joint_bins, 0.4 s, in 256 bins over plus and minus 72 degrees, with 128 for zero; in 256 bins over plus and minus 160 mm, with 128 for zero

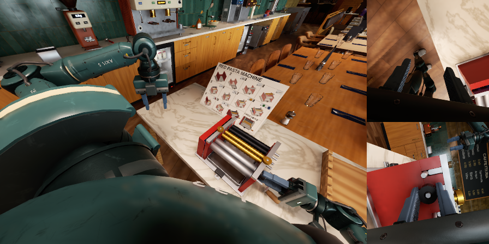R joints 43 33 -71 74 -27 66 -21, 408 -11 118, -26 97 0, 0 0 100, 29. L joints 102 106 -88 130 -83 102 -99, 260 423 262, 0 -1 -100, 82 -57 0, 60. Torso joints 494. Base. Head 48 46. Camera 82 60 572, 46 52 -72, 75 -66 0

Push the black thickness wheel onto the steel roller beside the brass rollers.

128 127 128 128 128 127 128 3 128 128 128 128 128 128 128 138 128 128 128 128 128 128
